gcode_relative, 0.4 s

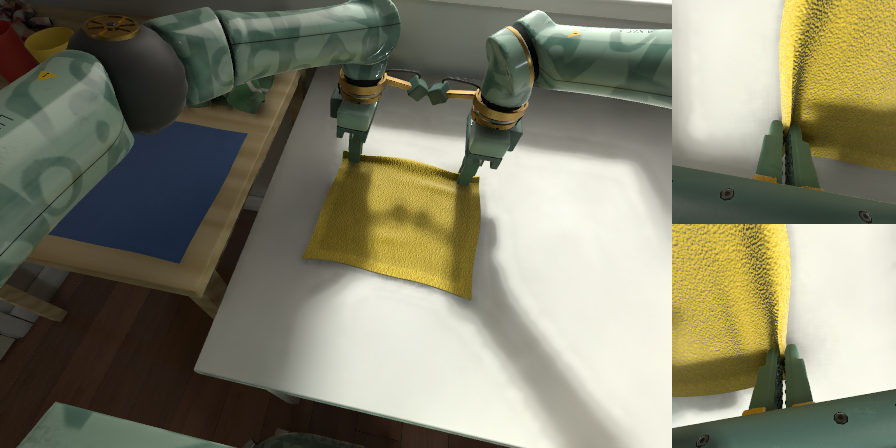R 628 -130 15, -6 0 -100, 100 -6 -6, 5. L 643 65 15, -6 1 -100, -100 7 6, 5. Base. Head 12 57. Camera 214 14 447, 53 11 -84, 20 -98 0

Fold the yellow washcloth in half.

T1 G91 G1 X-0.7 Y-0.1 Z0.0 A-0.4 B-0.2 C0.0 S0.0
T2 G91 G1 X-0.3 Y0.6 Z-0.7 A0.0 B0.0 C0.0 S0.0
